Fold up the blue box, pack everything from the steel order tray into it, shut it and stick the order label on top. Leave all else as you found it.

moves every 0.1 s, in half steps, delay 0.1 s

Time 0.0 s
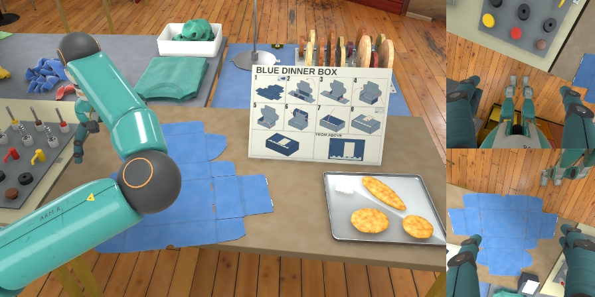C541 R436624403501600500402501480126t500425646i512574647m488574647e474590342 L321643410501600500598499520126t500575645i512426647m488426647e253590376

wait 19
B500499500
B500497499
B500494497
B500490496
B500487495
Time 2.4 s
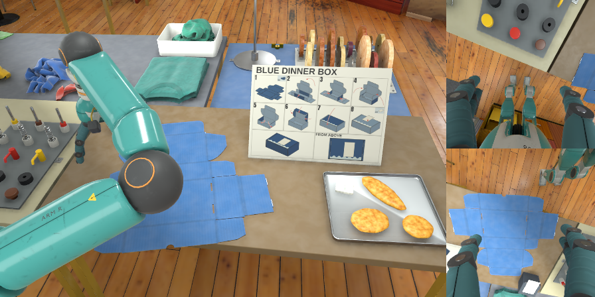C541 R437624403501600500402501481126t500425646i512574647m488574647e475590342 L323643410501600500598499519126t500575645i512426647m488426647e255590377

B500484494
B500482493
B500479492
B500476491
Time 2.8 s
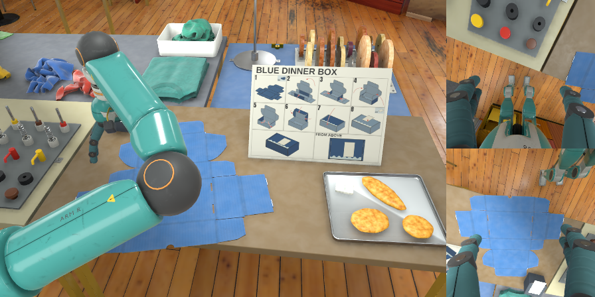C541 R446624402501600500402501483126t500425646i512574647m488574647e482590341 L331643412501600500598499517126t500575645i512426647m488426647e263590380

B500474490
B500471489
B500469489
B500468488
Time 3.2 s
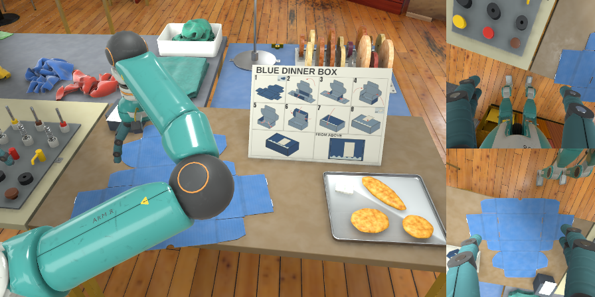C541 R460624401501600500401501486126t500425646i512574647m488574647e495590339 L346643414501600500599499514126t500575645i512426647m488426647e277590384

B500466487
B500465486
B500464486
B500463486
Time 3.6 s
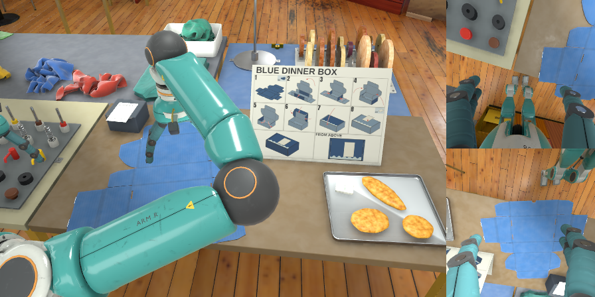C541 R479624399501600500401501489126t500425646i512574647m488574647e511590336 L365643417501600500599499510126t500575645i512426647m488426647e295590390

B500462486
B499461485
B499461485
B500461485
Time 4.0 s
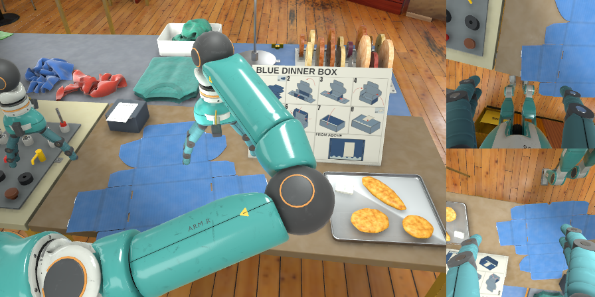C541 R500624396501600500400501494126t500425646i512574647m488574647e529590331 L387643419501600500600499506126t500575645i512426647m488426647e315590395

B500462485
B500463486
B500464486
B500465487
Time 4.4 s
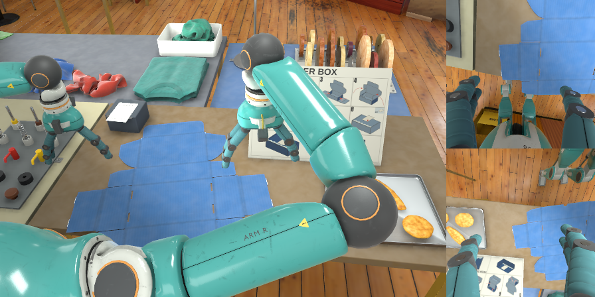C541 R521624392500600500400500498126t500425646i512574647m488574647e547590326 L409643419501600500600499501126t500575645i512426647m488426647e336590399

B500466487
B500467488
B500469488
B500471489
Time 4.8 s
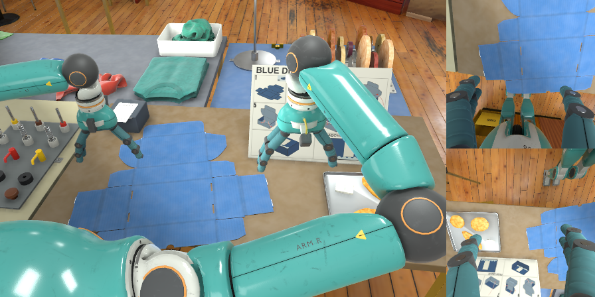C541 R539624388500600500400500503126t500425646i512574647m488574647e563590320 L429643419501600500600499497126t500575645i512426647m488426647e355590402

B500474490
B500477491
B500479492
B500481493
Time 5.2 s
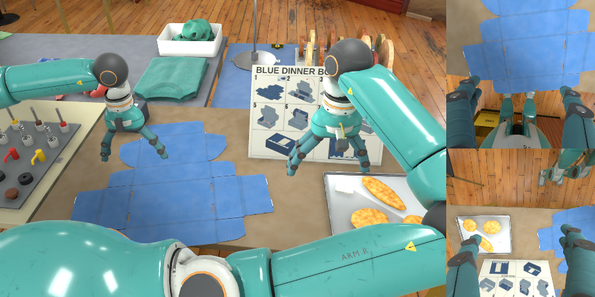C541 R553624384500600500400500506126t500425646i512574647m488574647e575590315 L444643419501600500600499494126t500575645i512426647m488426647e370590404

B500484494
B500487495
B500490496
B500494497
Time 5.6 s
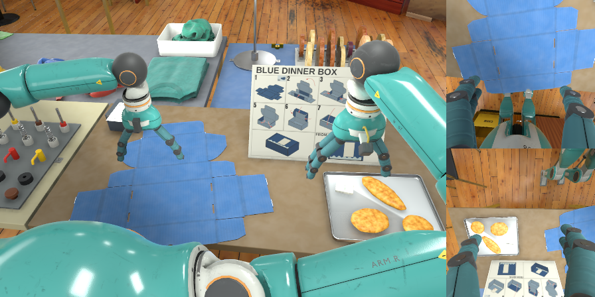C541 R562624381500600500400500508126t500425646i512574647m488574647e582590312 L454643418501600500600499492126t500575645i512426647m488426647e379590405

B500497499
hold
hold
hold
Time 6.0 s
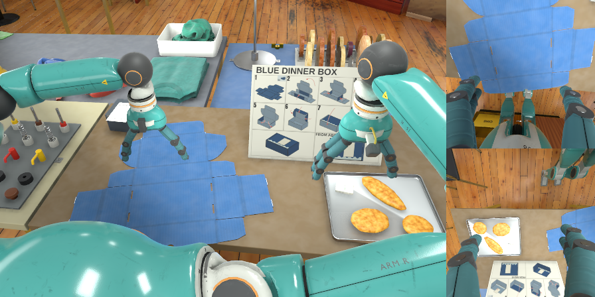C541 R564624380500600500400500508126t500425646i512574647m488574647e584590312 L456643418501600500600499492126t500575645i512426647m488426647e381590405

hold
hold
R508532488487504499500e506522508 L500504500e501530508
R516568472473508500500e512544513 L500508500e505554515
R514560475476506500500e514554515 Le505550512
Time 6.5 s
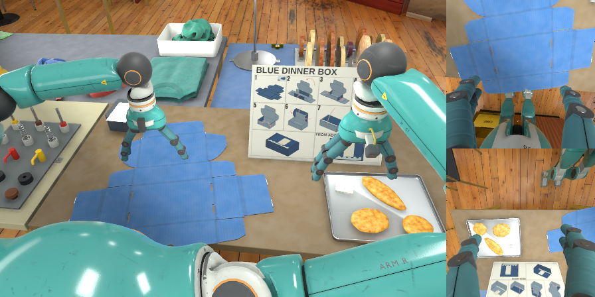C541 R565626379501600497400501509126t500425646i512574647m488574647e584591312 L455643418501600500600499492126t500575645i512426647m488426647e381592405

R491478513510496501500e510538522 L502496501
R479440530526492501500e504516517
R486456519518494500500
R496490505
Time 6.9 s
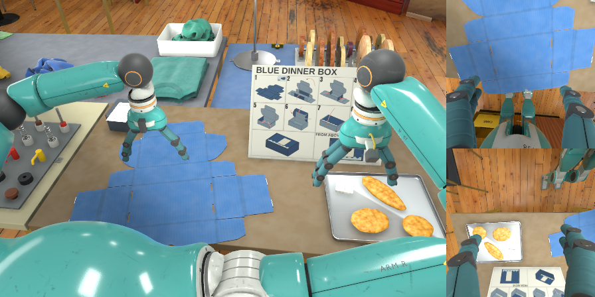C541 R564626380500600498400501509126t500425646i512574647m488574647e586598316 L456644418501600500600499492126t500575645i512426647m488426647e382598407

Rt500501500i500499500m500499500 Lt500498500i500502500m500502500
R496506507t500510500i500490500m500490500 L493506505t500490500i500510500m500510500
R487512515t500512500i500488500m500488500 L482514511t500488500i500512500m500512500
R487512515t500511499i500489499m500489499 L484514510t500489500i500511500m500511500
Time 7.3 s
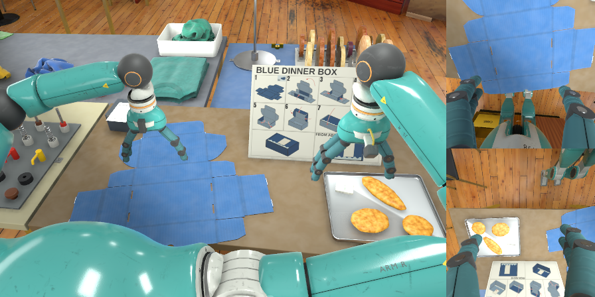C541 R564626381501600500400501508125t500428646i512570647m488570647e586598316 L455644418501600500600499492125t500572646i512430647m488430647e381599407

R493506508t500508499i500490499m500490499 L492506503t500492500i500511500m500511500
Rt500506500i500489500m500489500 Lt500494500i500511500m500511500
Rt500506500i500488500m500488500 Lt500495500i500511500m500511500
Rt500506500i500488499m500488499 Lt500494500i500511500m500511500
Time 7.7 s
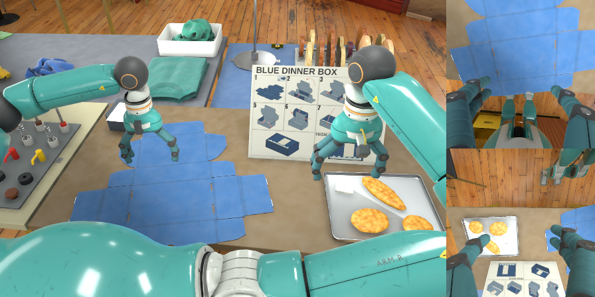C541 R562627383501600500400501508097t500441645i512555646m488555646e585596317 L453646420501600500600499492097t500559646i512445647m488445647e379600407

Rt500507500i500488494m500488494 L500502500t500493499i500511495m500511495
Rt500508500i500487489m500487489 L500502500498498499500t500492499i500511491m500511491
Rt500509500i500487486m500487486 L500504497494496495500t500492500i500513485m500513485
Rt500509496i500489490m500489490 L501504493491494492500t500491496i500511488m500511488
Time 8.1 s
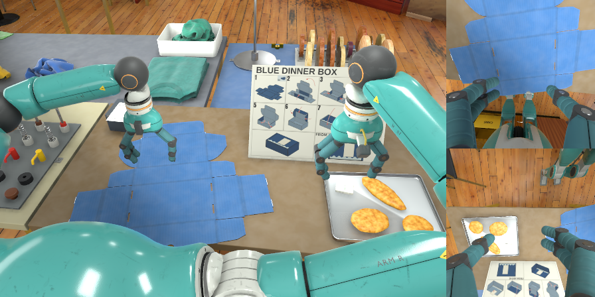C541 R562627383501600500400501508073t500449646i512539641m488539641e585596317 L453646420501600500600499492074t500551645i512460643m488460643e379600407

Rt500509492i500490495m500490495 L499506492486492488500t500491493i500511493m500511493e481506497
Rt500509488i500498498m500498498 L501506490483488486500t500491490i500505498m500505498
Rt500512487i500496499m500496499 L502506489480486483500t500488487i500505499m500505499e471508496
Rt500510491 L502506486476482479500t500490491e464508495
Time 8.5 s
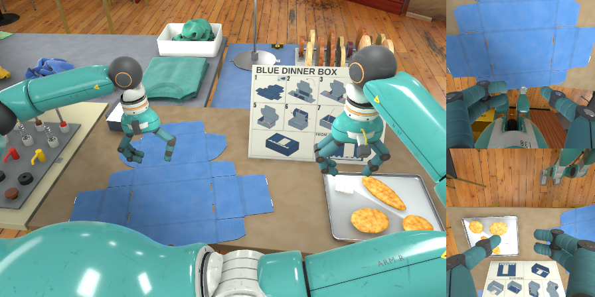C541 R562627383501600500400501508048t500461638i512527631m488527631e585595316 L453647418510599491599490499049t500539639i512473631m488473631e375602406

Rt500508496i500497500m500497500 L505500486473478476500t500492495e458508493
Rt500506499 L506494487470474474500t500494499e458512490
Rt500499502i500495498m500495498 L506490490467470471500t500504503i500503499m500503499e452514488
Rt500502500i500499500m500499500 L508480494464466468500t500497500i500501500m500501500e449512485
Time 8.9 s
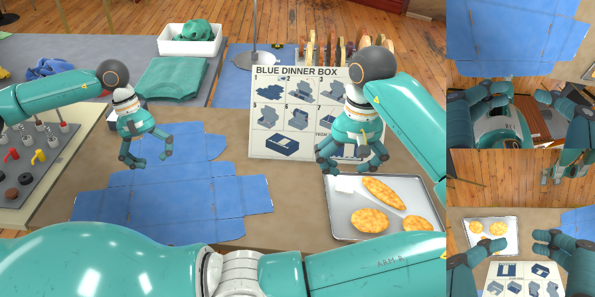C541 R562627383500600500400500508035t500473629i512524631m488524631e585596317 L455648414530592474595475519036t500528630i512475630m488475630e367604405

Ri500501500m500501500 L507476498459464467500t500497499e451516484
Ri500502501m500502501 L509464505458462466500e450512481
L509458514456458465500e452512479
L509454521455456466500e455514479
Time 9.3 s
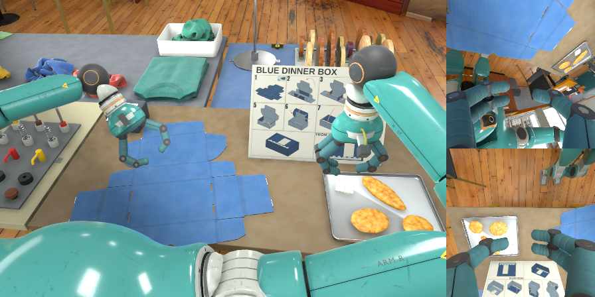C541 R562627383501600500400501508032t500474629i512524630m488524630e585596317 L457641414559571462577464553032t500526630i512476630m488476630e356607401

L509444526454456465500e459510480
L509442532451458465500e463508481
L511442536449460467500e472510484
L513438537451462468500e479508487
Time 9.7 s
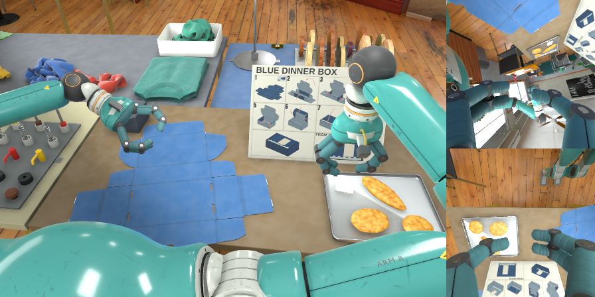C541 R562627383501600500400501508032t500475629i512524631m488524631e585596317 L460629420586539468544473586032t500525630i512476630m488476630e347609397

L514440539450466469500e488506492
L517448539447470470500e496508499
L521448540447472472500e502506501
L522458538444476476500e507508504
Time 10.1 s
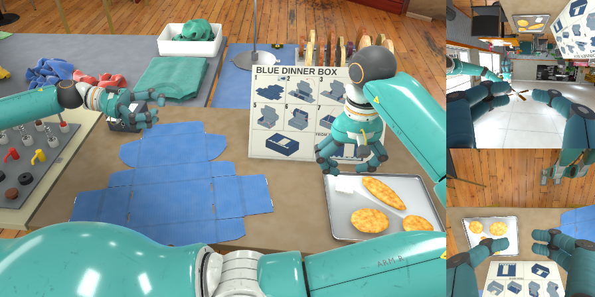C541 R562627383501600500400501508032t500475629i512524631m488524631e585596317 L463615429598507484516503599032t500525630i512476630m488476630e344610395

L524466539445478478500e512506508
L524482545444476483500e513508509
L522496554442474487500e513508509
L514510563444470494500e513504506
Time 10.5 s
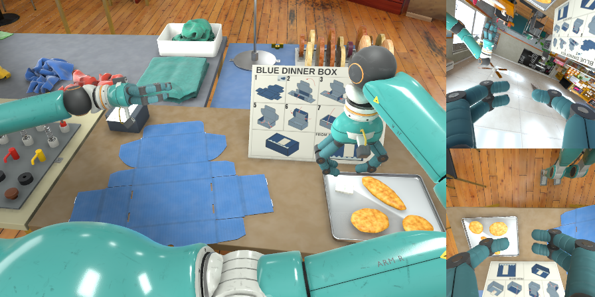C541 R562627383501600500400501508032t500475629i512524631m488524631e585596317 L468608439599489504501542591032t500525630i512476630m488476630e347611397

R500500500 L506536572445464502500e510506506
L494558580445460511500e509506505
L482584582449458522500
L467590575457460531500e504502501
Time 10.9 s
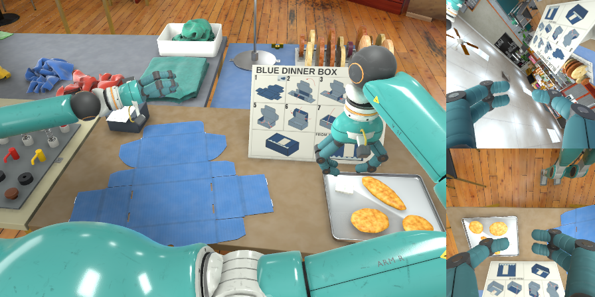C541 R562627383501600500400501508032t500475629i512524631m488524631e585596317 L469616455594498533480575563032t500525630i512476630m488476630e349612398

L452600561462464538500e502496501
L440594548466470542500e497498500
L430596535468476543500e496502499
L425588522470480543500e495498496
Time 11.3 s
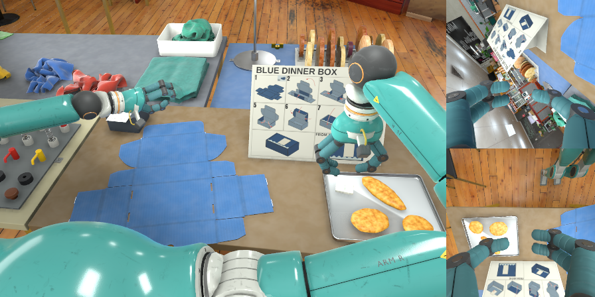C541 R562627383501600500400501508032t500475629i512524631m488524631e585596317 L459638469578535552446579529032t500525630i512476630m488476630e350612398

L421584508470484543500e495496496
L420578497470488543500e497498497
L420572489470492540500e496500499
L424558481471494536500e494496498
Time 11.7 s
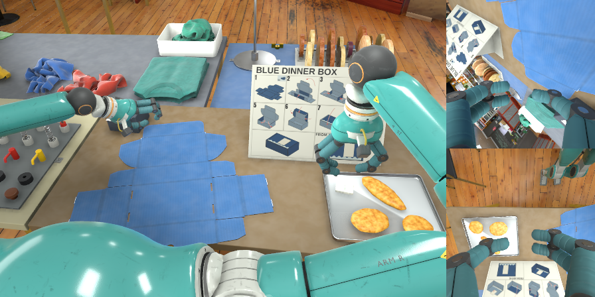C541 R562627383501600500400501508032t500475629i512524631m488524631e585595317 L441658471555568549421561505032t500525630i512476630m488476630e348612398

L427552474471498533500e494498498
L433538471474500530500e497498497
L437534466474502527500e497500497
L442528466475502523500
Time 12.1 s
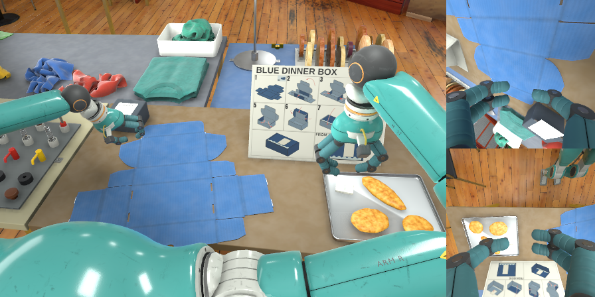C541 R562627383501600500400501508032t500475629i512524631m488524631e585596317 L424669464534588533408538492032t500525630i512476630m488476630e347612397

L449526467474504520500
L455516469477504517500
L461510472481504515500
L469508475484504512500
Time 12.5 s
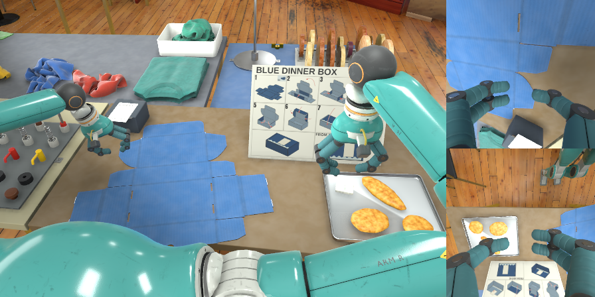C541 R562627383501600500400501508032t500475629i512524631m488524631e585596317 L412675456521597514403522489032t500525630i512476630m488476630e346611396

L476506479486504509500
L480504483489502506500e498506499
L485502487490502505500
L491502492
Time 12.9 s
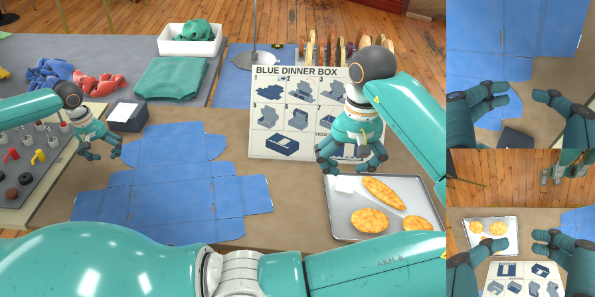C541 R562627383501600500400501508032t500475629i512524631m488524631e585595317 L406676451514599504401514490032t500525630i512476630m488476630e345611396

hold
hold
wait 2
R499502502502498501500
R493504505502494504500
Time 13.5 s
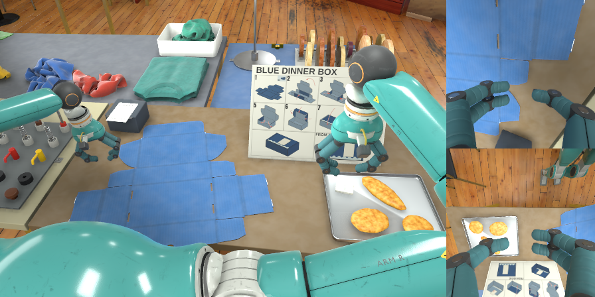C541 R562627383501600500400501508032t500475629i512524631m488524631e585595317 L405676450513599501401513490032t500525630i512476630m488476630e345612396

R489506509502492507500
R484508512505488510500
R478512516508484512500e503514503
R474516517509480514500e505518504
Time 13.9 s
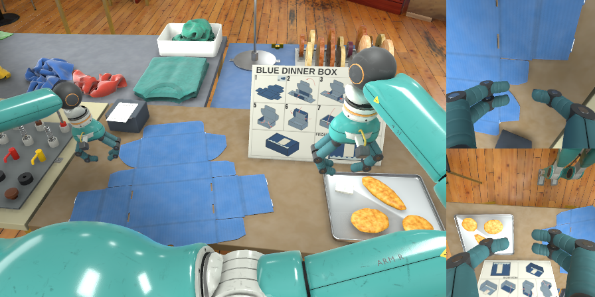C541 R560628385496600502400496502032t500475629i512524631m488524631e585596317 L405676450513599501401513490032t500525630i512476630m488476630e345612396

R469516523511476518500e504516501
R461514527514472520500e503512503
R457518529517472523500
R451514532520470526500
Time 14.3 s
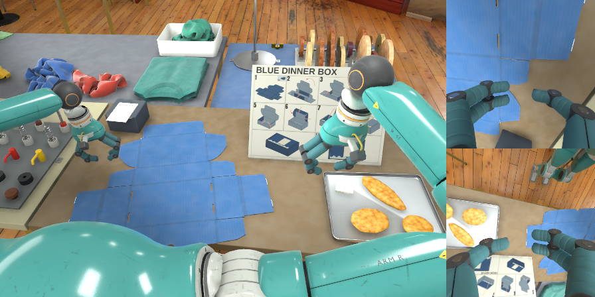C541 R552632390482598508403484483032t500475629i512524631m488524631e586599318 L405676450513599501401513490032t500525630i512476630m488476630e345612396

R447512536525468527500
R443510538529466528500e505524507
R439506540533466529500e505528510
R436500543535468530500e505526510
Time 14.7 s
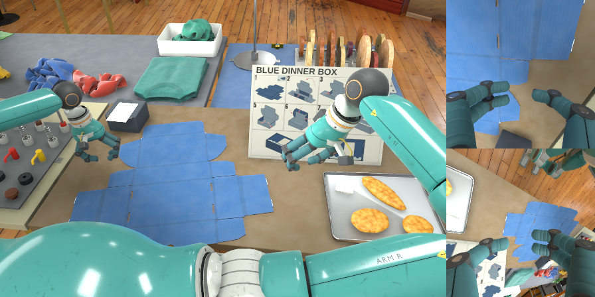C541 R540635397460590518415471456032t500475629i512524631m488524631e587602318 L405676450513599501401513490032t500525630i512476630m488476630e345612396

R434496546539470531500e504526514
R432492547543474530500e504530514
R435486550547478528500e504528514
R437482554549482529500e503528518
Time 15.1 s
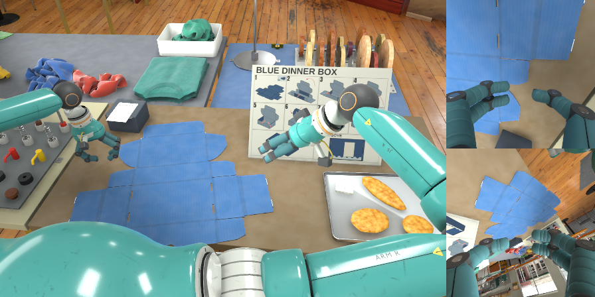C541 R525634408436571529435471430032t500475629i512524631m488524631e587607321 L405676450513599501401513490032t500525630i512476630m488476630e345612396

R441478555553486528500e500526521 Le500504500
R449478559553492525500e500526521
R456474560554500520500e499526523
R460482561550506519500e498526527 L498506499499500502500
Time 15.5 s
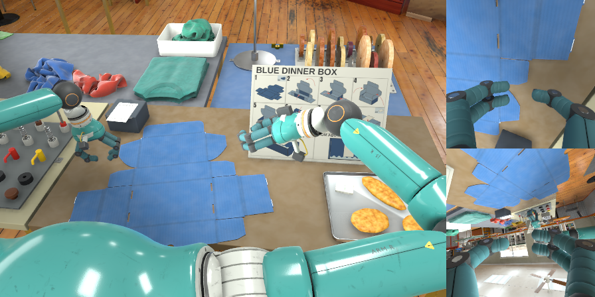C541 R512628420421543543448490415032t500475629i512524631m488524631e587612326 L405675450513599502401513490032t500525630i512476630m488476630e345612396

R463478558544512522500e495524530 L500500500
R467476553533518526500e494526532
R472486550519522527500e492528533
R478500550510524522500e491524535
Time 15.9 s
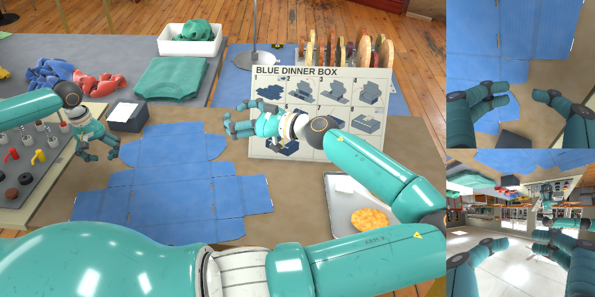C541 R504623433420512559441508419032t500475629i512524631m488524631e586618333 L405676450512599501401512490032t500525630i512476630m488476630e345612396

R482518548501526514500e488520538
R485540545492528506500
R486552541484526500500e487518536
R487564534478522494500e485512535
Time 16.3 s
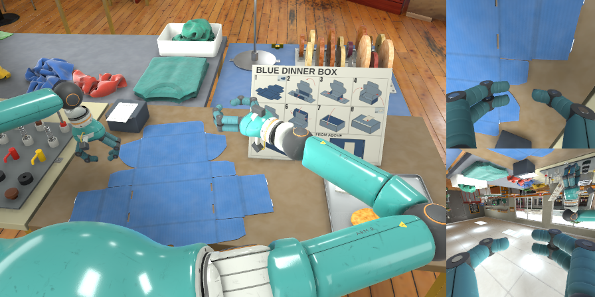C541 R500627444433503574426501432032t500475629i512524631m488524631e584622341 L405676450512599501401512490032t500525630i512476630m488476630e345612396

R483578522471518488500e485508535
R482580511469512484500e487504534
R490570505466508487500e489500528
R502538507470508498500e493492518
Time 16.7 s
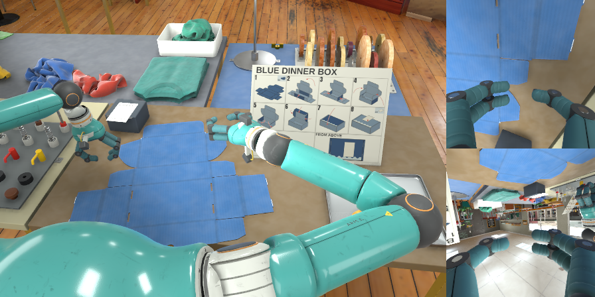C541 R497643450444523580418495444032t500475629i512524631m488524631e580625349 L405676450512599501401512490032t500525630i512476630m488476630e345612396

R512508511472508508500e495488512
R514494512473506513500e498488509
R512494511473506516500e498488509
R509504508468508512500e494492513
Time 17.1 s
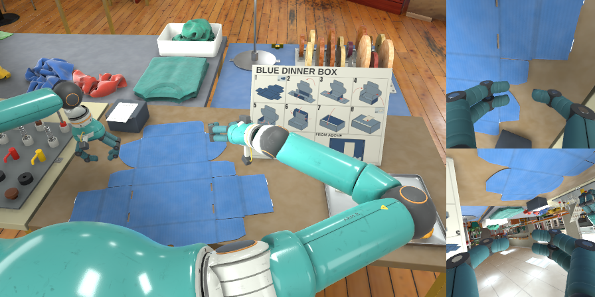C541 R499648452447538576415480451032t500475629i512524631m488524631e579623352 L405676450512599501401512490032t500525630i512476630m488476630e345612396

R507534504457510500500e486498525
R504556495453510491500e481502534
R503564487454510486500e480504535
R504560480456508483500e480504533
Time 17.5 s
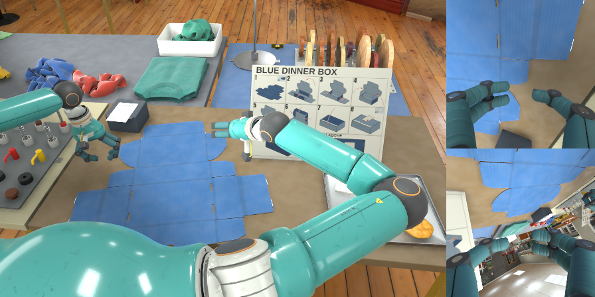C541 R500655452452558565412466465032t500475629i512524631m488524631e577622357 L405676450512599501401512490032t500525630i512476630m488476630e345612396

R507550474459506483500e480500533
R505542470460504481500e479498530
R503536466462502483500e479500530
R503524466466502484500e479496527
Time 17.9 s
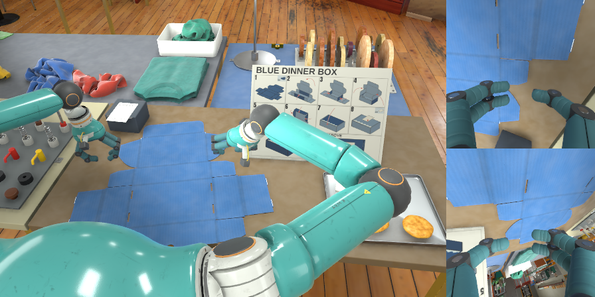C541 R502667446463582545407469480032t500475629i512524631m488524631e572623364 L405676450512599501401512490032t500525630i512476630m488476630e345612396

R505526464468500482500e481498525
R505514467471500485500e482496524
R505514467472500486500
R505508470476498487500
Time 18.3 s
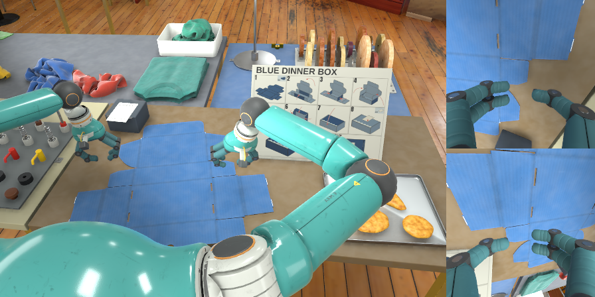C541 R503672438474594523404476488032t500475629i512524631m488524631e568622369 L405676450512599501401512490032t500525630i512476630m488476630e345612396

R505502473479498487500
R505502476482498487500
R503502479485498490500
R503500484488498492500
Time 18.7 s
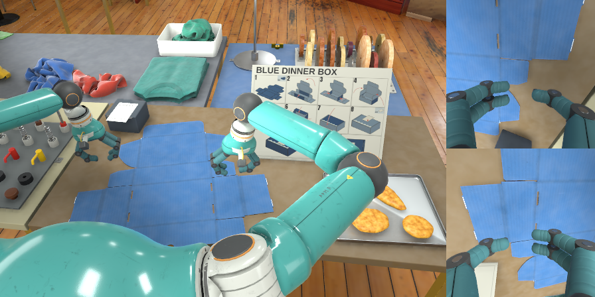C541 R504674431483598507402484490032t500475629i512524631m488524631e565621373 L405676450512599501401512490032t500525630i512476630m488476630e345612396

R503498487490500494500
R502498491493500496500
R501500496
R500500497498500499500
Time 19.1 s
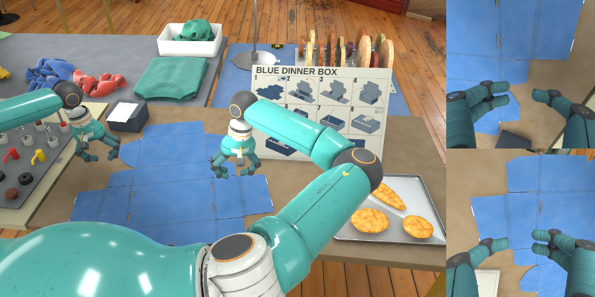C541 R505673428488599500401488491032t500475629i512524631m488524631e564620375 L405676450512599501401512490032t500525630i512476630m488476630e345612396

hold
hold
hold
R496516541 L500540500
